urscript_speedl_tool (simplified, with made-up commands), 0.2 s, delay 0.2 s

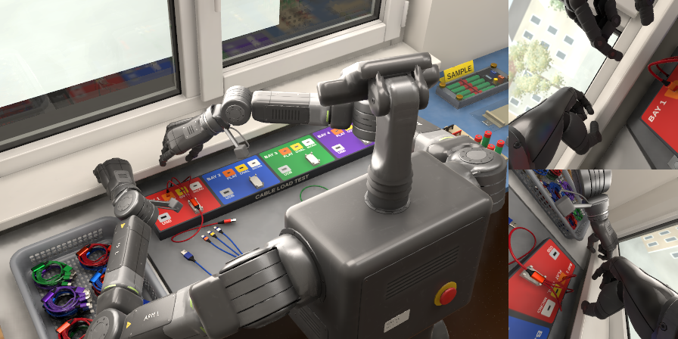R -180 1035 1195, -31 89 34, -88 -13 -45, 30, tips 15 16 124, 15 80 126, 6 43 74, -10 40 66, -22 39 59. L -335 1066 1145, -50 73 46, 10 58 -81, 5, tips 17 -32 106, 18 -62 108, 6 -44 74, -10 -40 66, -21 -39 60. Base. Camera 1160, 0 67 75, 100 0 0

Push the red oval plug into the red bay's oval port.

right: speedl(in_tool([0.000, 0.000, 0.000, 0.00, 0.00, 0.00]), a=5)
right: rq_move(233)
right: set_thumb([0.000, 0.033, 0.000])
right: set_index([0.000, -0.030, 0.000])
right: set_middle([0.000, 0.000, 0.000])
right: set_ring([0.000, 0.000, 0.000])
right: set_little([0.000, 0.000, 0.000])
left: speedl(in_tool([0.000, 0.000, 0.000, 0.00, 0.00, 0.00]), a=5)
left: rq_move(241)
left: set_thumb([0.000, 0.000, 0.000])
left: set_index([0.000, 0.000, 0.000])
left: set_middle([0.000, 0.000, 0.000])
left: set_ring([0.000, 0.000, 0.000])
left: set_little([0.000, 0.000, 0.000])
set_base([0.000, 0.000, 0.00])
